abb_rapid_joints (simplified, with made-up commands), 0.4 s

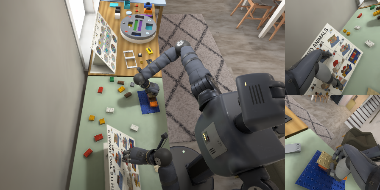R joints -49 79 16 107 83 -96 -163, 199 -505 58, 0 0 -100, -100 7 0, 4, tips 18 32 104, 19 59 105, 6 43 73, -10 41 65, -21 40 58. L joints 42 10 -57 121 24 -99 37, 421 -60 202, 0 0 -100, -82 57 0, 96, tips 15 12 123, 21 -106 124, 4 -106 125, -13 -107 122, -28 -104 102. Torso joints 739. Base. Camera 533 179 1159, -20 -52 -83, -96 25 8
T_ROB_R: MoveAbsJ [-49.0,79.1,16.5,106.8,83.2,-96.3,-162.9], v10, fine, tool0;
T_ROB_R: g_MoveTo 4.3;
T_ROB_R: Set_thumb [17.6,31.8,104.4];
T_ROB_R: Set_index [18.7,58.8,105.5];
T_ROB_R: Set_middle [6.1,43.4,72.6];
T_ROB_R: Set_ring [-9.9,40.5,64.6];
T_ROB_R: Set_little [-21.4,39.8,58.4];
T_ROB_L: MoveAbsJ [41.7,9.7,-56.9,120.7,24.3,-98.9,37.3], v10, fine, tool0;
T_ROB_L: g_MoveTo 96.0;
T_ROB_L: Set_thumb [15.1,12.0,123.1];
T_ROB_L: Set_index [21.1,-105.7,124.2];
T_ROB_L: Set_middle [4.0,-106.2,125.3];
T_ROB_L: Set_ring [-12.5,-106.9,121.6];
T_ROB_L: Set_little [-28.1,-104.4,102.2];
Set_torso [739.3];
Set_base [0.0,0.0,0.0];

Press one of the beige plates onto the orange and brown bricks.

T_ROB_R: MoveAbsJ [-46.3,81.4,10.8,105.7,84.5,-92.9,-162.7], v60, fine, tool0;
T_ROB_R: g_MoveTo 8.2;
T_ROB_R: Set_thumb [17.6,29.8,106.4];
T_ROB_R: Set_index [17.7,63.8,107.5];
T_ROB_R: Set_middle [6.1,43.4,74.6];
T_ROB_R: Set_ring [-9.9,40.5,66.6];
T_ROB_R: Set_little [-21.4,38.8,59.4];
T_ROB_L: MoveAbsJ [41.8,9.7,-56.9,120.5,24.3,-98.9,37.3], v10, fine, tool0;
